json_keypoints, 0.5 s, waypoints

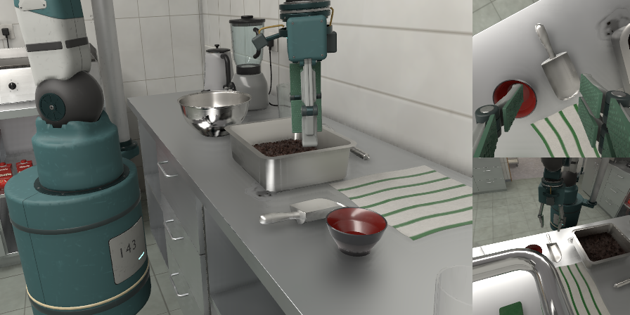R 527 97 213, 4 2 -100, -32 95 1, 78. Camera 735 -715 460, -38 86 -34, 92 40 -4
{"arm": {"points": [522.5, 94.1, 332.4, 543.1, 50.0, 212.2, 511.8, 143.2, 212.9]}}

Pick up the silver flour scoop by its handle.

{"arm": {"points": [427.5, 27.5, 282.0, 458.6, 8.5, 162.6, 413.2, 60.2, 162.4]}}
